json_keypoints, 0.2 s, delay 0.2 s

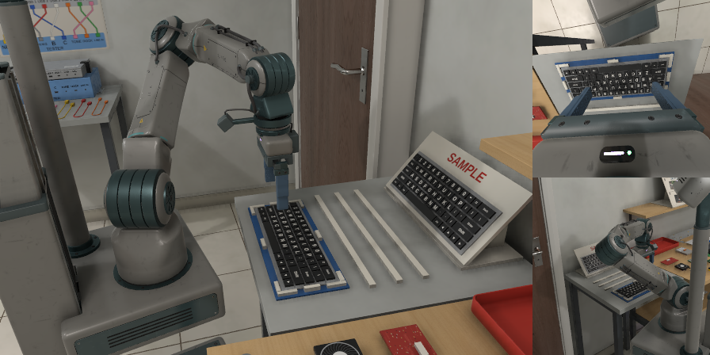R 304 -108 120, 0 0 -100, 26 97 0, 110. Base. Camera -25 -799 518, 37 82 -44, 90 -43 -5
{"arm": {"points": [304.3, -107.6, 239.8, 287.8, -170.9, 120.0, 321.1, -45.3, 119.5]}, "base": [0.0, 0.0, 0.000]}

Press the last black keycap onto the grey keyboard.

{"done": true}
